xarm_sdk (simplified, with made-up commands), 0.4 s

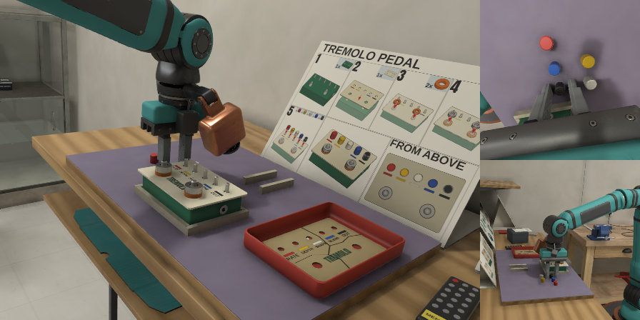R 638 264 32, 0 0 -100, 99 14 0, 27. Camera 354 -377 312, 52 78 -34, 85 -52 11
arm.set_servo_cartesian([638.5, 264.0, 31.9, 180.0, -0.1, 98.2])
arm.set_gripper_position(212)

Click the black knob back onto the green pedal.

arm.set_servo_cartesian([638.7, 263.6, 31.5, 180.0, -0.1, 98.2])
arm.set_gripper_position(4)
